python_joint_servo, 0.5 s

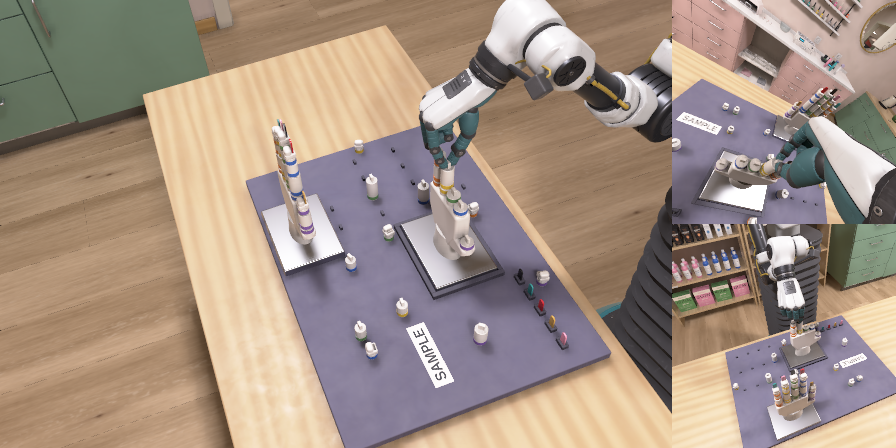R joints 24 1 111 -8 -97 17, 513 -258 1062, 6 6 -100, 94 -34 4, 0, tips 13 38 124, 17 52 125, 7 45 63, -10 43 56, -22 42 51. Torso joints 451. Base. Camera 952 329 1783, -25 -60 -76, -87 48 -9
arm.servo_j([0.413, 0.018, 1.942, -0.141, -1.685, 0.305])
arm.gripper.move(0.000)
arm.move_thumb(0.013, 0.038, 0.124)
arm.move_index(0.017, 0.052, 0.125)
arm.move_middle(0.007, 0.045, 0.063)
arm.move_ring(-0.010, 0.043, 0.056)
arm.move_little(-0.022, 0.042, 0.051)
torso.move(0.451)
base.move(0.000, 0.000, 0.000)

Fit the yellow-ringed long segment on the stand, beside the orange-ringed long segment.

arm.servo_j([0.409, 0.024, 1.942, -0.135, -1.671, 0.311])
arm.move_thumb(0.018, 0.063, 0.113)
arm.move_index(0.021, 0.030, 0.114)
arm.move_little(-0.021, 0.041, 0.052)
